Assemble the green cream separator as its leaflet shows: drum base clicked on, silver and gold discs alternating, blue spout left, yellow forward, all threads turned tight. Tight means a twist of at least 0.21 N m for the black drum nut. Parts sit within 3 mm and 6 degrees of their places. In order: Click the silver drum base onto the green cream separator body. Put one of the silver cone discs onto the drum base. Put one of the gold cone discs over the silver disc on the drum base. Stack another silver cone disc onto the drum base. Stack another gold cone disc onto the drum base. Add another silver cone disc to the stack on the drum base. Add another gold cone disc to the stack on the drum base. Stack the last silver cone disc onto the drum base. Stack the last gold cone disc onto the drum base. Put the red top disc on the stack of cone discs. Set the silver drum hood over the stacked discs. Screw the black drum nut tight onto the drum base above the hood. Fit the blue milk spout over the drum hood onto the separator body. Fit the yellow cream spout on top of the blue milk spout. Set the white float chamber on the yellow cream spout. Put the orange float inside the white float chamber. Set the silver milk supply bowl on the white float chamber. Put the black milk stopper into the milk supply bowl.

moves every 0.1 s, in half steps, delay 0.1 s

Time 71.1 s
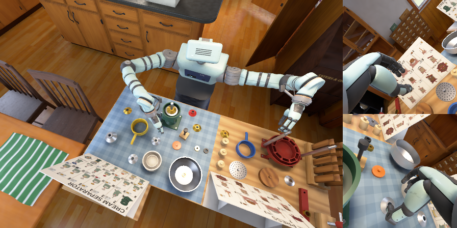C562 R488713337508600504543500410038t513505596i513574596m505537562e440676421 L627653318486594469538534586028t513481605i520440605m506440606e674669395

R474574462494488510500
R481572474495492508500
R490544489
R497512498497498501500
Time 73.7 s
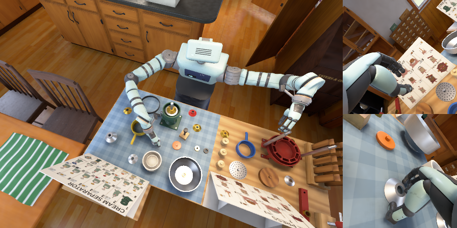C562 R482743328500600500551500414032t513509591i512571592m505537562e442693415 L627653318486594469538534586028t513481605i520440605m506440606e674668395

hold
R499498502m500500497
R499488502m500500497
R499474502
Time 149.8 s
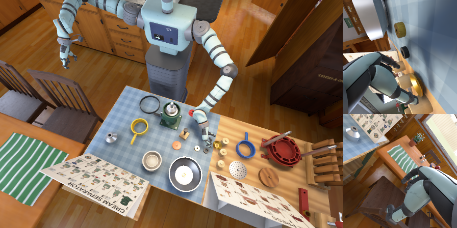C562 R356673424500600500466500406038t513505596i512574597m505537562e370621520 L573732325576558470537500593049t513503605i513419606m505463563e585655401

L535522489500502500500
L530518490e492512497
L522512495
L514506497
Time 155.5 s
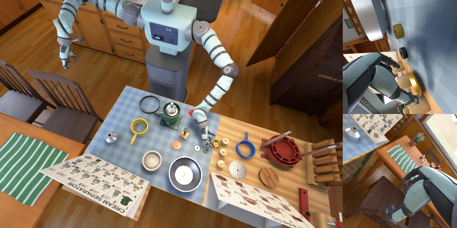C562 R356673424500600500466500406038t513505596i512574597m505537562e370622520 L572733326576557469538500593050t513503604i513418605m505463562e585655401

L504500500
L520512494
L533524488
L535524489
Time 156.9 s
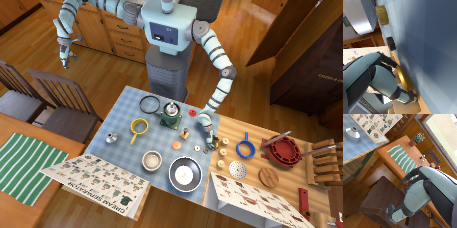C562 R356673424500600500466500406038t513505596i512574597m505537562e370622520 L581740323576558469538500592043t513499604i513423605m505463562e585660402

Lt499495500i499505500
Lt500495500i500505500
Lt500496500i500504500
Lt500497500i500505500
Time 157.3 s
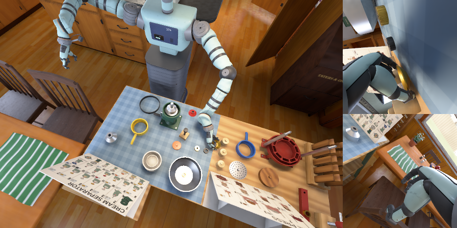C562 R356673424500600500466500406038t513505596i512574597m505537562e370622520 L581740323576557469538500592036t513494604i513428605m505463562e585660402

Lt500498500i500503500
Lt501495500i501506500m500500498
Lt501494500m500500497
Lt500492500i500507500
Li500507500m500500497
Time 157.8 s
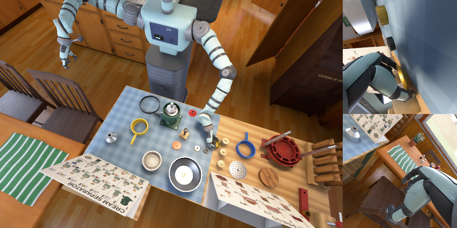C562 R356673424500600500466500406038t513505596i512574597m505537562e370622520 L581740323576557469538500592034t513493604i513430605m505463560e585660402

Lm500500497
hold
L502492501
L502484501m500500497
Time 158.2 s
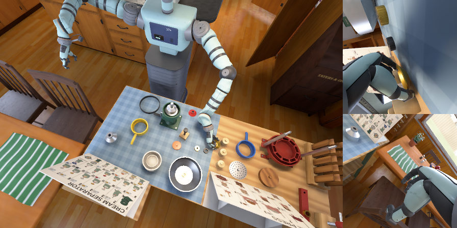C562 R356673424500600500466500406038t513505596i512574597m505537562e370622520 L581740323576558469538500592033t513493605i513430605m505463557e585660402

L501474503
L501466503
L501462503
L501460503
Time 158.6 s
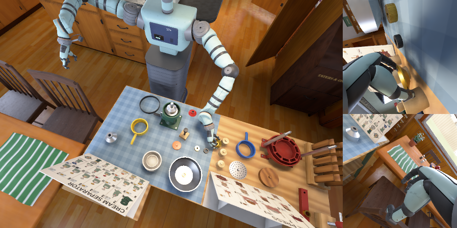C562 R356673424500600500466500406038t513505596i512574597m505537562e370622520 L581734323576557469538500592033t513493605i513431605m505463554e587657402

L498450503499498502500e509466501
L494440510501496506500e514456504
L493446515506494513500
L495466516508488524500
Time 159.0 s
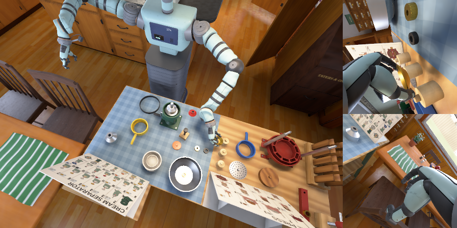C562 R356673424500600500466500406038t513505596i512574597m505537562e370622520 L580724324574560471536500593033t513493605i513431605m505463554e590649403

L496484514510486532500
L496492514510486532500
L496494514510484532500
L496494514509484534500
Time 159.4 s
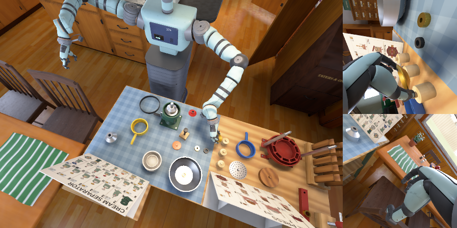C562 R356673424500600500466500406038t513505596i512574597m505537562e370622520 L578721327561577483527500596033t513493605i513431605m505463554e594644406

L496496514507484535500
L495498516507484535500
L497500517505486534500
L498500515505486534500
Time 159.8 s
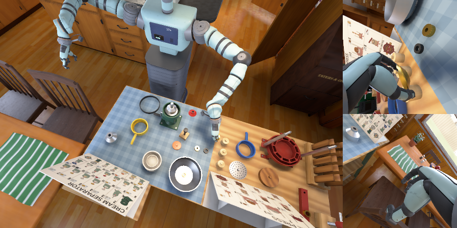C562 R356673424500600500466500406038t513505596i512574597m505537562e370622520 L577722331540591494515500599033t513493605i513431605m505463554e598642408

L498500515504486535500
L495502516502486534500e511494509
L497502517502484534500
L497502517501484536500
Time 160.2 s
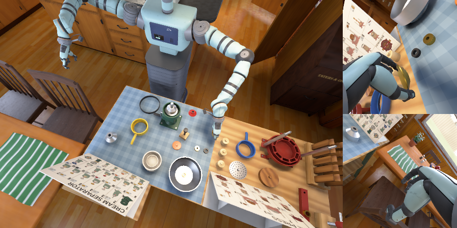C562 R356673424500600500466500406038t513505596i512574597m505537562e370622520 L575723334515599499504500600033t513493605i513431605m505463554e602640411

L497502517499486535500
L497502517498486534500
L498502518498484534500
L497504517497486536500
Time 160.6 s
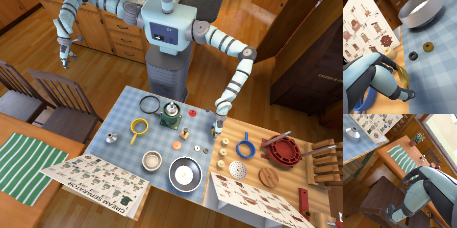C562 R356673424500600500466500406038t513505596i512574597m505537562e370622520 L573724337489599499492500600033t512493605i513431605m505463554e606640415

L497504517495486535500
L496504518495486535500
L496504518493484533500
L496504518492484535500
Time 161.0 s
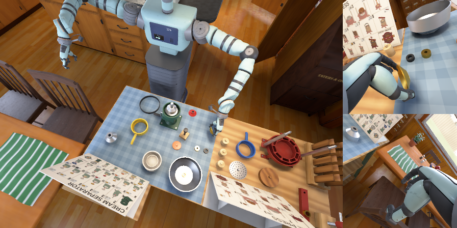C562 R356673424500600500466500406038t513505596i512574597m505537562e370622520 L571725340464593493481500598033t512493605i513431605m505463554e610642419

L496506518490486534500
L496506518490486534500
L493506519490486534500
L493506519489484533500
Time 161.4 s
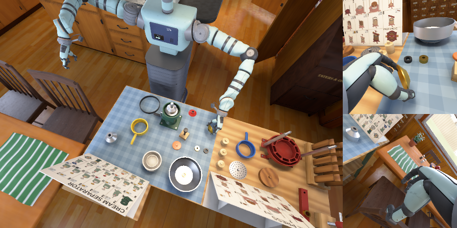C562 R356673424500600500466500406038t513505596i512574597m505537562e370622520 L569727344443580482470500595033t512493605i513431605m505463554e615649427

L496506518486484534500
L496506518484484533500
L496508518485484531500
L496512518485486531500
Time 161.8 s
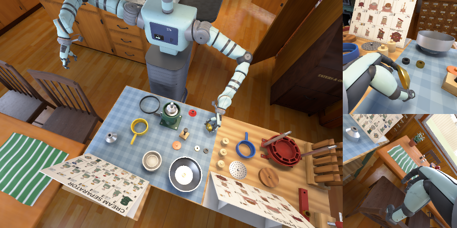C562 R357673424500600500466500406038t513505596i512574597m505537562e370622520 L567728347428562468459500591033t512493605i513431605m505463554e620667439

L496524514488488523500
L499540506
L499538502
L497524501
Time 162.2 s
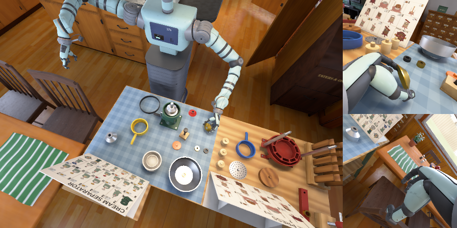C562 R357673424500600500466500406038t513505596i512574597m505537562e370622519 L567734349423550460453500588033t512493605i513431605m505463554e617685450

L499512502499500497500
L502504504504500490500
L502502504508500486500
L502500504510500485500
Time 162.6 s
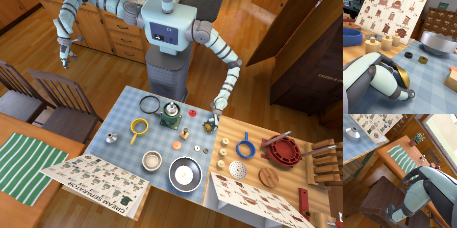C562 R357673424500600500466500406038t513505596i512574597m505537562e370622519 L567737349426554461453500588032t513492605i513431605m505463554e615687450

L503498502508500484500
L503498502508500484500
L502500504510500485500
L502500504508500486500e505462473
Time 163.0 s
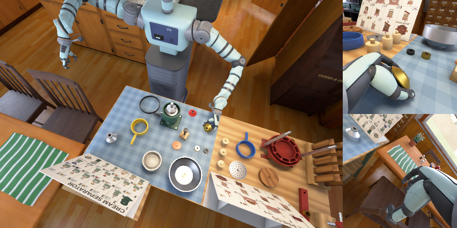C562 R356673424500600500466500406038t513505596i512574597m505537562e370622519 L568738349433565464453500588029t513490605i513433606m505463554e617680445

L504500505507500485500t500493499i500507499m500499500
L503498502508500484500t500493499i500507499
L502498501510500485500t500493499i500507499
L503500502510500485500t500494499i500505499
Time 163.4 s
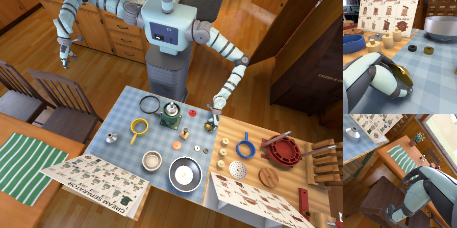C562 R356673424500600500466500406038t513505596i512574597m505537562e370622519 L569739350441574468453500588019t513483604i513440605m505463554e618673440

L502500504508500484500i500505500
L501500503507502485500t500496500
L502500501508502486500t500499500i500502500
L501498503510500485500t500498501i500502500m500500501
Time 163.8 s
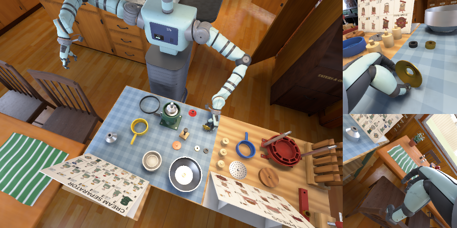C562 R356673424500600500466500406038t513505596i512574597m505537562e370622519 L569740350449582473454500589011t513478603i513445605m505462554e618668436

L502500504506500487500m500501502
hold
L502500501501500498500t499498500i500502500
Li500502500m500500501
